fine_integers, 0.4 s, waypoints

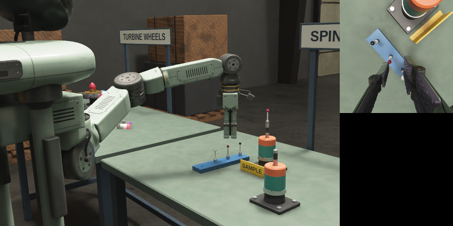R 854 -56 126, 0 0 -100, -79 -61 0, 28. Base. Camera -276 -879 502, 69 69 -21, 70 -71 -3
85448,-5582,12561,28187,-13854,-12,2783,0,0,0

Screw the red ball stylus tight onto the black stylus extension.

86488,-3913,10515,29836,-9940,13,2786,-18,-14,-3
